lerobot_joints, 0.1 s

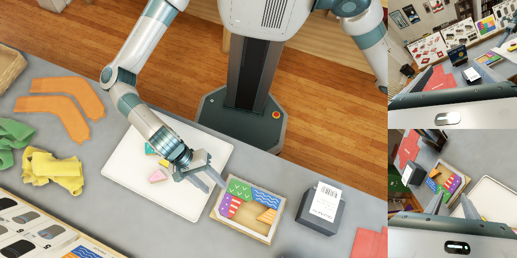R joints 51 29 -54 99 -108 72 39, 635 -15 100, 14 60 -79, 31 -78 -54, 55. L joints -1 37 59 134 86 -89 157, 453 483 342, 88 -35 -33, -42 -89 -19, 128. Torso joints 795. Base. Camera 905 39 1115, -40 -16 -90, -27 96 -4
{"right_j1.pos": 51.3, "right_j2.pos": 28.5, "right_j3.pos": -54.2, "right_j4.pos": 99.2, "right_j5.pos": -108.1, "right_j6.pos": 72.1, "right_j7.pos": 39.4, "right_grip.pos": 43, "left_j1.pos": -1.2, "left_j2.pos": 37.3, "left_j3.pos": 58.8, "left_j4.pos": 134.5, "left_j5.pos": 86.0, "left_j6.pos": -89.0, "left_j7.pos": 157.1, "left_grip.pos": 100, "t1.pos": 795.1, "forward.pos": 0.0, "left.pos": 0.0, "turn_left.pos": 0.0}

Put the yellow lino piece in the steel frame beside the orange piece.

{"right_j1.pos": 42.8, "right_j2.pos": 35.4, "right_j3.pos": -48.7, "right_j4.pos": 102.8, "right_j5.pos": -101.6, "right_j6.pos": 59.6, "right_j7.pos": 20.2, "right_grip.pos": 43, "left_j1.pos": -1.2, "left_j2.pos": 37.3, "left_j3.pos": 58.8, "left_j4.pos": 134.5, "left_j5.pos": 85.9, "left_j6.pos": -89.0, "left_j7.pos": 157.1, "left_grip.pos": 100, "t1.pos": 795.2, "forward.pos": 0.0, "left.pos": 0.0, "turn_left.pos": 0.0}
